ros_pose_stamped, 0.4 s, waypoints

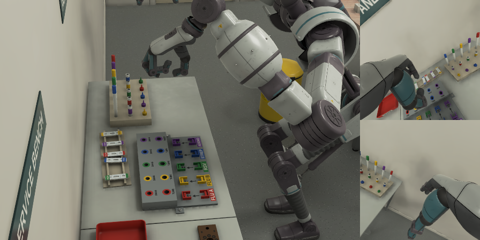R 658 -160 283, 0 0 -100, 100 0 0, 119, tips 21 -14 152, 30 130 154, 6 130 155. L 677 442 275, -1 0 -100, -100 1 1, 20, tips 24 -30 133, 25 -87 135, 8 -55 92. Camera 792 1739 1014, -10 -82 -57, -99 11 1
right_pose: {position: {x: 0.6585, y: -0.1601, z: 0.2830}, orientation: {x: -0.707, y: -0.707, z: 0.000, w: 0.000}}
right_gripper: {position: 0.1190}
right_thumb: {thumb_x: 0.0213, thumb_y: -0.0136, thumb_z: 0.1519}
right_index: {index_x: 0.0299, index_y: 0.1296, index_z: 0.1536}
right_middle: {middle_x: 0.0058, middle_y: 0.1302, middle_z: 0.1545}
left_pose: {position: {x: 0.6771, y: 0.4423, z: 0.2753}, orientation: {x: 0.703, y: -0.711, z: -0.004, w: 0.003}}
left_gripper: {position: 0.0200}
left_thumb: {thumb_x: 0.0244, thumb_y: -0.0302, thumb_z: 0.1333}
left_index: {index_x: 0.0252, index_y: -0.0865, index_z: 0.1352}
left_middle: {middle_x: 0.0082, middle_y: -0.0547, middle_z: 0.0924}

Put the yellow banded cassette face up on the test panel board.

right_pose: {position: {x: 0.6587, y: -0.1602, z: 0.2828}, orientation: {x: -0.707, y: -0.707, z: 0.000, w: 0.000}}
right_thumb: {thumb_x: 0.0212, thumb_y: -0.0135, thumb_z: 0.1519}
left_pose: {position: {x: 0.7135, y: 0.4101, z: 0.2231}, orientation: {x: 0.554, y: -0.829, z: -0.054, w: 0.049}}
left_gripper: {position: 0.0199}
left_thumb: {thumb_x: 0.0243, thumb_y: -0.0293, thumb_z: 0.1334}
left_index: {index_x: 0.0252, index_y: -0.0867, index_z: 0.1348}
left_middle: {middle_x: 0.0082, middle_y: -0.0547, middle_z: 0.0923}
